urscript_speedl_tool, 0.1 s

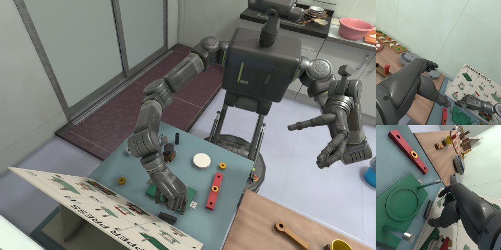R -19 675 315, -12 93 -35, 92 -3 -40, 46, tips 15 5 125, 15 89 126, 6 44 74, -10 40 66, -21 39 59. L 329 420 375, -87 40 -27, -26 9 96, 96, tips 15 12 123, 21 -106 124, 4 -106 125, -13 -107 122, -28 -104 102. Camera 1515, 4 71 71, 100 -6 0

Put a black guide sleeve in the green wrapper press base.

speedl(in_tool([0.006, 0.002, 0.017, 0.03, -0.03, -0.09]), a=5) # right
rq_move(132) # right
set_thumb([0.000, 0.000, 0.000]) # right
set_index([0.000, 0.000, 0.000]) # right
set_middle([0.000, 0.000, 0.000]) # right
set_ring([0.000, 0.000, 0.000]) # right
set_little([0.000, 0.000, 0.000]) # right
speedl(in_tool([0.000, 0.000, 0.000, 0.00, 0.00, 0.00]), a=5) # left
rq_move(0) # left
set_thumb([0.000, 0.000, 0.000]) # left
set_index([0.000, 0.000, 0.000]) # left
set_middle([0.000, 0.000, 0.000]) # left
set_ring([0.000, 0.000, 0.000]) # left
set_little([0.000, 0.000, 0.000]) # left
